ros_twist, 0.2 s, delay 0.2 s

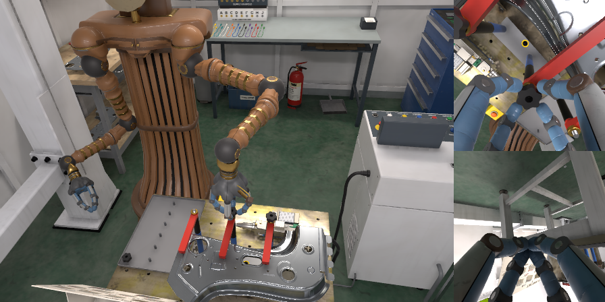R 467 -279 -6, 58 58 -58, -7 74 67, 6, tips 0 -14 178, 11 -2 179, 1 11 179, -10 -1 179. L 711 488 317, -1 0 -100, 100 -3 -1, 39, tips 0 30 178, 30 2 179, 1 -29 179, -29 1 178. Base. Camera 1513 615 1233, -78 -12 -62, -12 99 -5

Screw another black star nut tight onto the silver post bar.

right_twist: {linear: {x: 0.000, y: 0.000, z: 0.000}, angular: {x: 0.00, y: 0.00, z: 0.00}}
right_gripper: {position: 0.000}
right_thumb: {thumb_x: 0.000, thumb_y: 0.000, thumb_z: 0.000}
right_index: {index_x: 0.000, index_y: 0.000, index_z: 0.000}
right_middle: {middle_x: 0.000, middle_y: 0.000, middle_z: 0.000}
right_ring: {ring_x: 0.000, ring_y: 0.000, ring_z: 0.000}
left_twist: {linear: {x: 0.000, y: 0.000, z: 0.000}, angular: {x: 0.01, y: -0.01, z: 1.77}}
left_gripper: {position: 0.042}
left_thumb: {thumb_x: 0.000, thumb_y: 0.000, thumb_z: 0.000}
left_index: {index_x: 0.000, index_y: 0.000, index_z: 0.000}
left_middle: {middle_x: -0.001, middle_y: -0.005, middle_z: -0.004}
left_ring: {ring_x: 0.000, ring_y: 0.000, ring_z: 0.000}
cmd_vel: {linear: {x: 0.000, y: 0.000}, angular: {z: 0.00}}
